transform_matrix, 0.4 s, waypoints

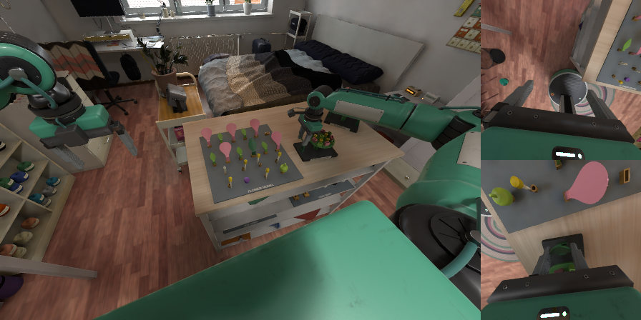R 547 -496 937, 0 0 -100, 98 -18 0, 39. L 502 192 1143, 0 0 -100, 0 -100 0, 110. Base. Camera 136 -20 1444, 60 -24 -76, -36 -93 1
right matrix: 0.182 0.983 -0.002 0.547 0.983 -0.182 0.001 -0.496 0.001 -0.003 -1.000 0.937; gripper: 0.039
left matrix: 1.000 0.001 -0.002 0.502 0.001 -1.000 0.000 0.192 -0.002 0.000 -1.000 1.143; gripper: 0.110
base: 0.000 0.000 0.000

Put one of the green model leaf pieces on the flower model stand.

right matrix: 0.182 0.983 -0.002 0.548 0.983 -0.182 0.001 -0.497 0.001 -0.003 -1.000 0.932; gripper: 0.029
left matrix: 1.000 0.000 -0.002 0.502 0.000 -1.000 -0.001 0.192 -0.002 0.001 -1.000 1.143
